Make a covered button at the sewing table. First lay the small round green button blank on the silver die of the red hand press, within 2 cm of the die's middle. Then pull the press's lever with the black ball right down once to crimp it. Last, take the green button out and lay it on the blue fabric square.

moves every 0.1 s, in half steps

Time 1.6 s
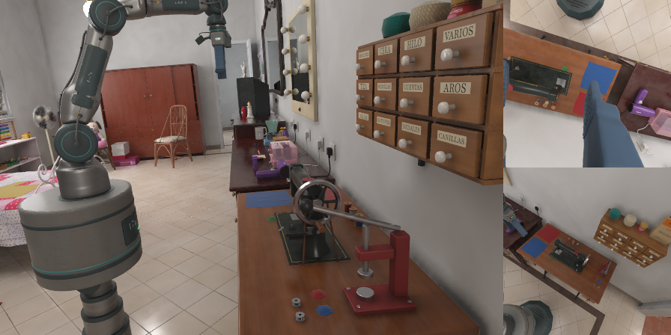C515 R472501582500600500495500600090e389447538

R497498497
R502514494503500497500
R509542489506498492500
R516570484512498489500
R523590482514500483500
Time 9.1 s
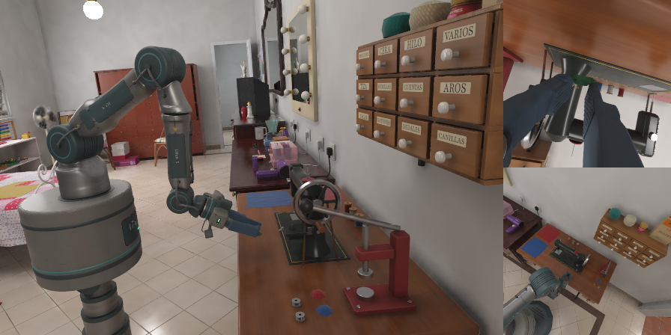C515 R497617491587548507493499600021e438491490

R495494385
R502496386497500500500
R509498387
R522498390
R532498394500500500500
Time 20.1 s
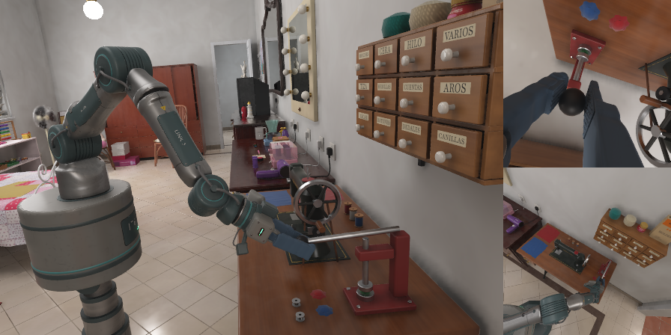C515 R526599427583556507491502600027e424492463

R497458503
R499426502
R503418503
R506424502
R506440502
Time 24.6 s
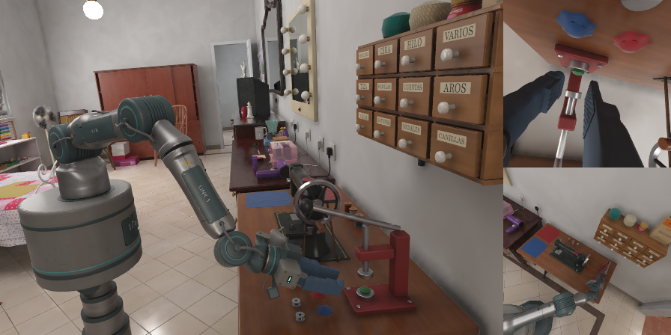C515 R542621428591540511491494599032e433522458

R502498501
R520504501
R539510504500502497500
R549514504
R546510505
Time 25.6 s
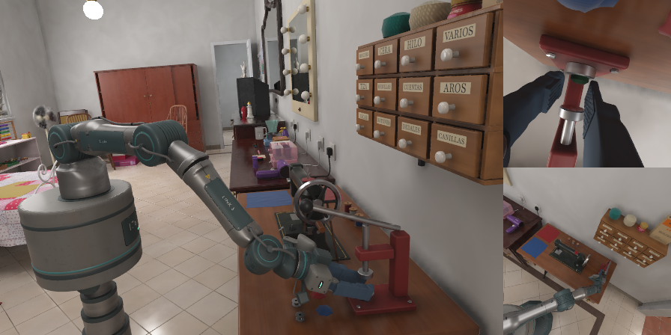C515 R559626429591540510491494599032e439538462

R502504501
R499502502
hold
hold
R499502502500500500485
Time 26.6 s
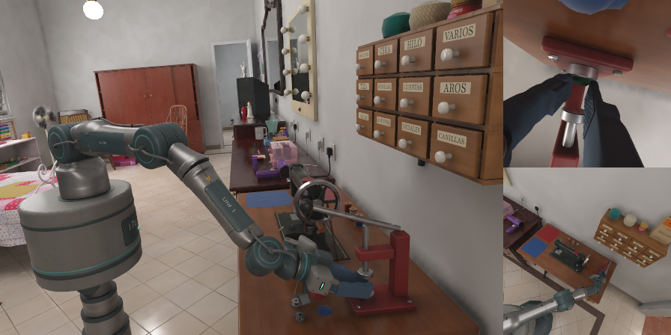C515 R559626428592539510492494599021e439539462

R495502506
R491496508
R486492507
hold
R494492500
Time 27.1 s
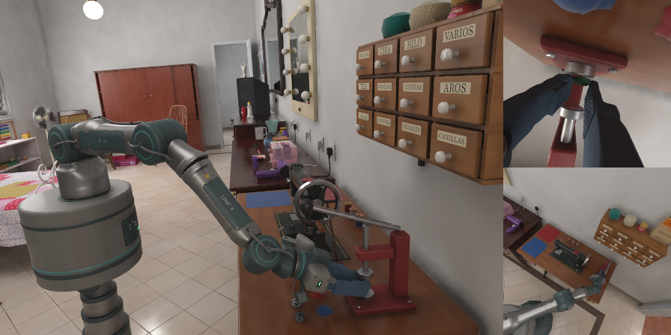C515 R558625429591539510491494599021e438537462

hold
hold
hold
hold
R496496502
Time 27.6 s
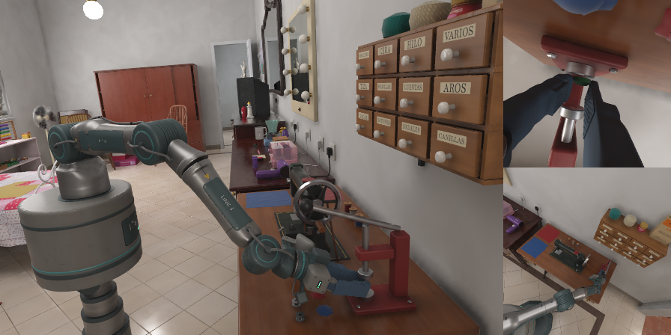C515 R558625428591539510491494599021e438537462

hold
hold
R493494502
R470490501497500500500
R445484500496500502500
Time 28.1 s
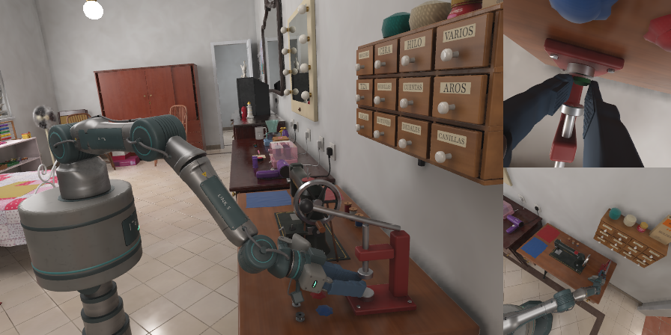C515 R555625428591540510492495600021e438534461

R421480501495500503500
R404480505496498505500
R394480510498498506500
R389480514496498507500
R390482519496498507500
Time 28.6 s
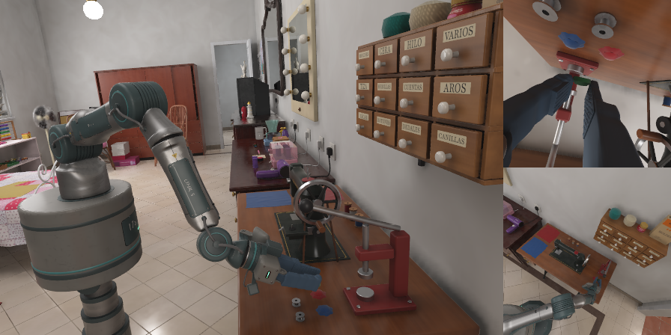C515 R528620430589544508492499600021e430513458

R392482529498498506500
R400486547498498506500
R412486567498496506500
R429490587499496504500
R445492600500496503500
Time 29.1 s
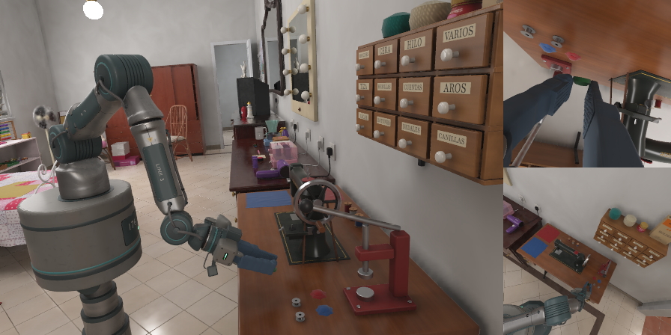C515 R505617445587548508491500600021e424497459

R461494608
R473496613500496500500
R479498615500494500500
R483498614
R485498613502496501500
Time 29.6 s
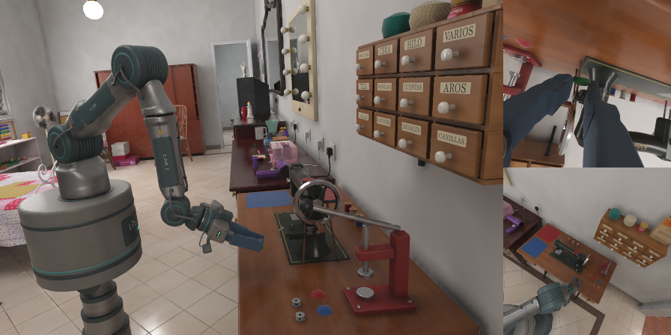C515 R499617474587549510488501599021e430491473

R490498614500496500500
R494500615500496500500
R497500615501496498500
R501500613501494498500
R504500613
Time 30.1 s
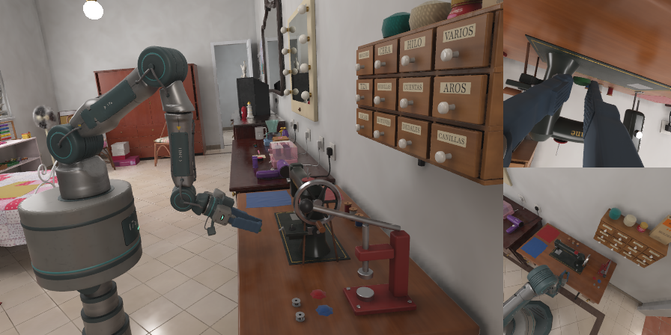C515 R498617504586549513485500599021e439491494

R507500613500496500500
R508500614500494500500
R511502614500494500500
R512502612500494500500
R515502612500494500500
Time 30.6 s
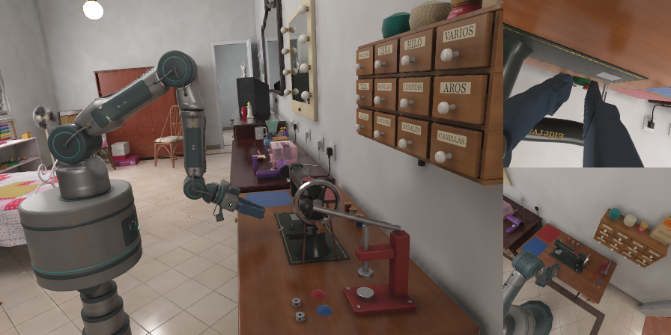C515 R501618534585549517480501598021e443491520

R514500611502494501500
R514500611
R514500611500496500500
R512502612500494500500
R514500611500494500500
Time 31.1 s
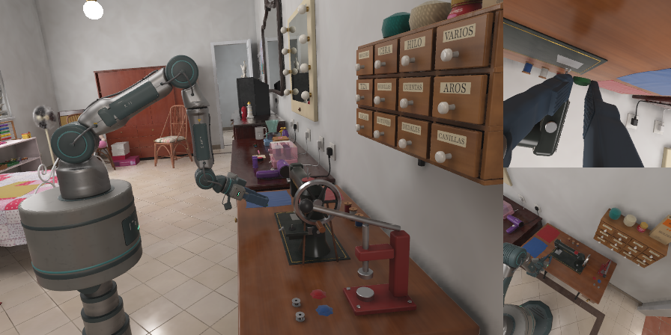C515 R506619564584550521476500597021e440493545

R512500610
R512500610500496500500
R512502610500494500500
R513502608502494501500
R513500608502494501500
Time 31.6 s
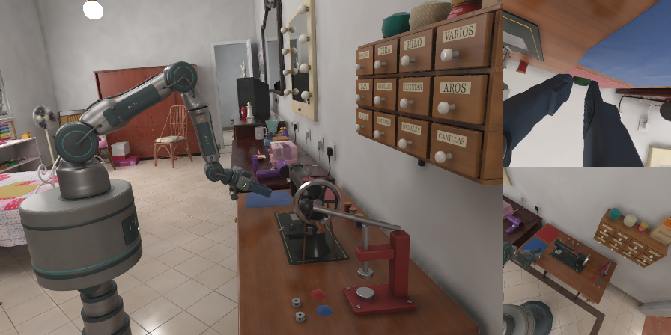C515 R510621593583550524473500596021e434496564

R513500608500494500500
R512502607500494500500
R510508600
R505522578500496500500
R502536554
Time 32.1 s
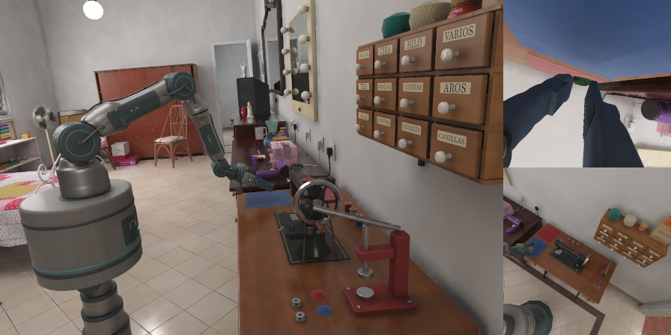C515 R513625619582550526469501595021e429503577

R497542529
R494540516
R495528506
R497516500
hold
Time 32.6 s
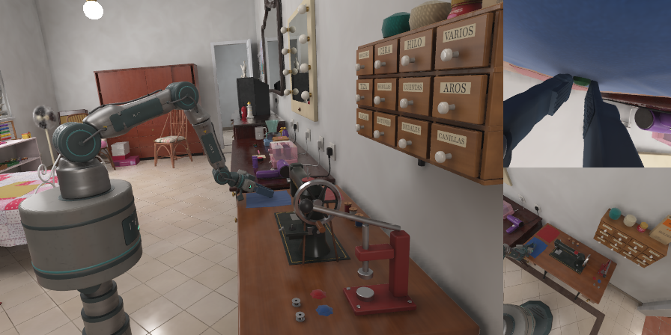C515 R512633622583549527469501595021e430513581

hold
hold
R498502496500500503515
R498500496
R497500497
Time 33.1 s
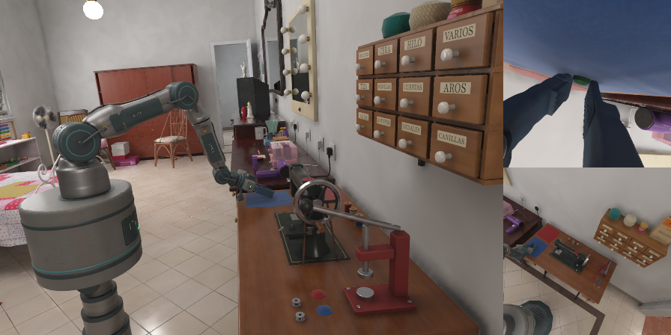C515 R512633622582550527469500595029e430512581

R496496499500500500540
R490482499500500500527
R481464497
R468440489
R457424482
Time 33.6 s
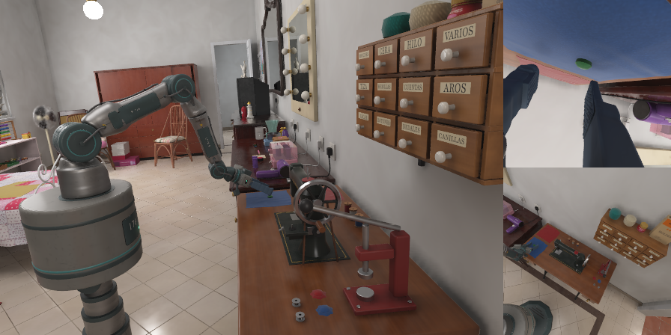C515 R508624621582550527468500595063e428505581

R454418480
R454422480
R463436482
R473454488
R486476491
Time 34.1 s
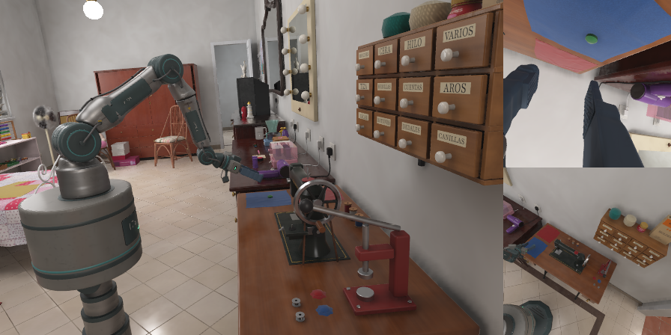C515 R498608618582550527468500595063e420488577

R495490496
hold
hold
hold
hold
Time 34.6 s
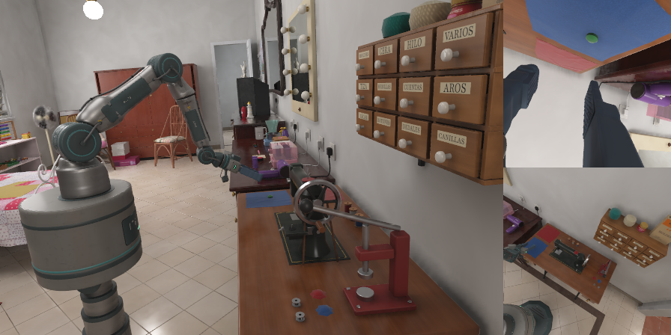C515 R498608617582550527469500595063e419487577

R498496496
hold
hold
hold
hold
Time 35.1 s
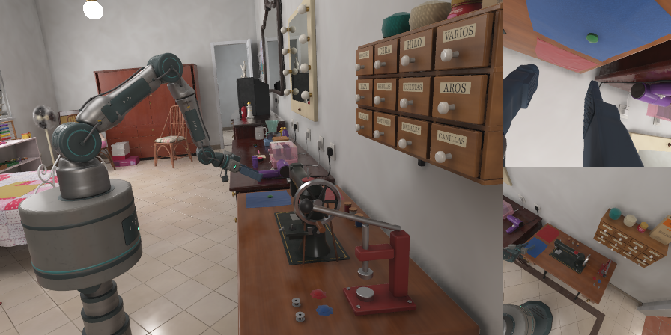C515 R498608617582550527469500595063e419487576

hold
hold
hold
hold
hold
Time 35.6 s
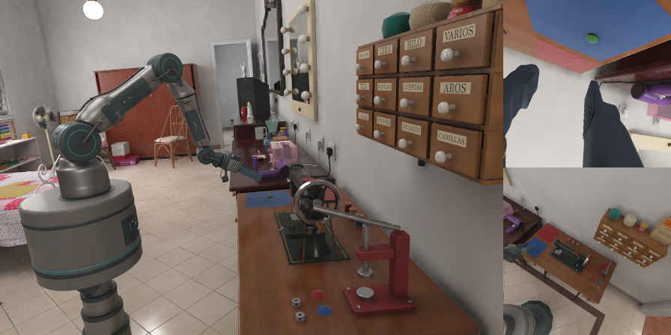C515 R498608617582550527469500595063e419487576

hold
hold
hold
hold
hold
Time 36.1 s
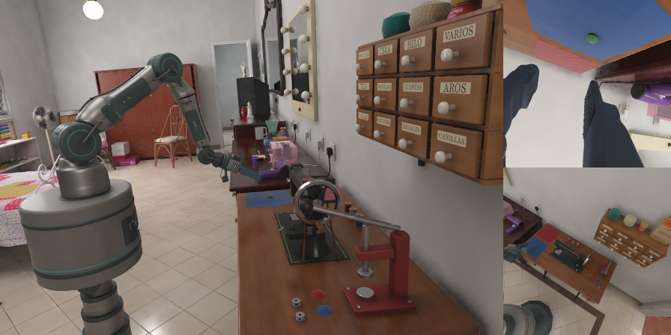C515 R498608617582550527469500595063e419487576

done
